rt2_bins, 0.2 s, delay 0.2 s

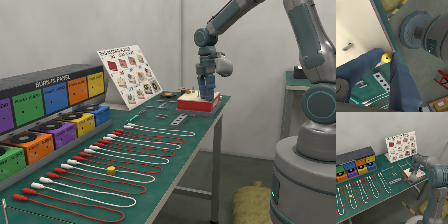R 430 -224 78, -10 10 -99, -70 70 14, 24. Base. Camera 272 995 382, 26 -92 -29, -96 -27 -1

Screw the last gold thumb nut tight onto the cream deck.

0 129 128 128 129 128 93 255 128 128 128
